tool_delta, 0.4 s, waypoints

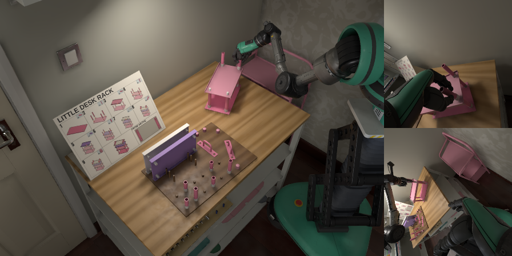R 773 898 1158, -86 13 -50, -26 72 64, 96, tips 15 -12 123, 21 106 124, 4 106 125, -13 107 122, -28 104 102. L 235 978 1352, -11 99 2, 99 12 -11, 8, tips 15 -37 123, 24 -60 125, 7 -61 125, -10 -43 56, -22 -42 51. Base. Camera 1152, -1 74 68, 100 1 0

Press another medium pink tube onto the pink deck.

R500500500t500500500 L500501520500500500492t503476490i498512496m498514494r499500501l501501501 B500500500
